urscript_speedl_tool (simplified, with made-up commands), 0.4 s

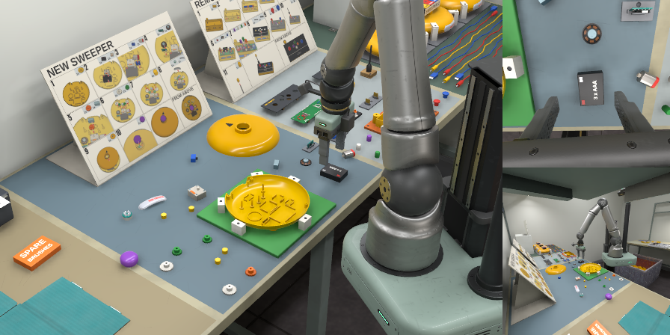R 197 1042 1541, 0 100 0, 55 0 83, 69. Base. Camera 1112, 0 58 82, 100 0 0

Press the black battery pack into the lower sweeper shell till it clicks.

speedl(in_tool([-0.012, 0.017, 0.094, -0.01, 0.01, 0.01]), a=5)
rq_move(131)
set_base([0.000, 0.000, 0.000])
